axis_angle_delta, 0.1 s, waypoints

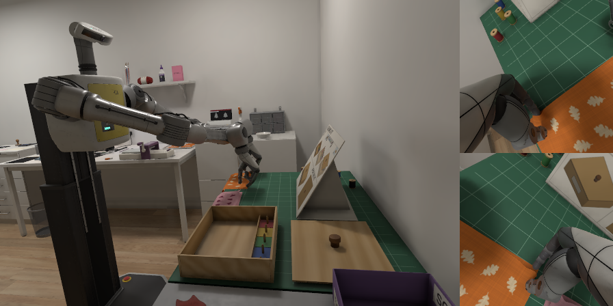R 613 205 26, -42 0 -91, 91 0 -42, 10, tips 16 32 134, 16 70 136, 7 47 77, -11 43 70. L 602 420 27, -42 0 -91, -91 1 42, 10, tips 16 -32 134, 16 -70 135, 7 -46 78, -11 -44 70. Base. Camera 820 -1007 430, -21 96 -21, 98 20 -8

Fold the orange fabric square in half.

right position: 0.1 0.0 0.7; gripper: 1.5; thumb: -0.1 -0.3 0.0; index: -0.1 0.3 0.0; middle: 0.0 0.0 0.2; ring: 0.0 0.0 0.1
left position: 0.2 0.0 0.7; gripper: 1.5; thumb: 0.0 0.4 0.0; index: -0.1 -0.3 0.0; middle: 0.0 0.0 0.1; ring: 0.0 0.1 0.2
base: 0.0 0.0 0.0
